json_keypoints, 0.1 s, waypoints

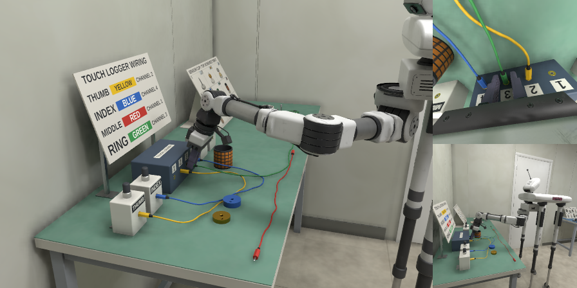R 839 135 55, 34 0 -94, -1 100 0, 25. Base. Camera 399 1232 563, 29 -89 -35, -95 -31 -1
{"arm": {"points": [797.9, 134.8, 167.9, 838.9, 113.0, 55.0, 838.7, 157.5, 55.1]}, "base": [0.0, 0.0, 0.000]}

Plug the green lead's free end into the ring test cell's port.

{"arm": {"points": [797.5, 133.2, 168.1, 839.1, 112.3, 55.2, 838.3, 156.8, 55.5]}, "base": [0.3, -0.1, 0.000]}
